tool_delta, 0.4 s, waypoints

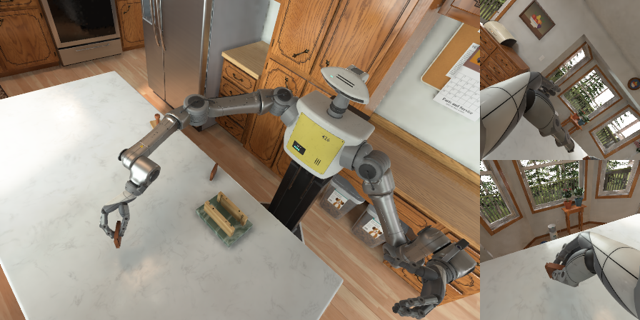R -264 877 406, 18 74 -65, -98 5 -21, 7, tips 17 41 134, 26 64 134, 7 65 133, -11 80 132. L 508 598 212, -98 4 19, 19 6 98, 104, tips 9 10 133, 25 -112 135, 7 -113 135, -11 -113 131. Base. Camera 1959, 13 73 67, 98 -18 0

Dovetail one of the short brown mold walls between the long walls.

R501500499500500500493t503514495i499493497m499493497r500500500 L500499501 B500500500
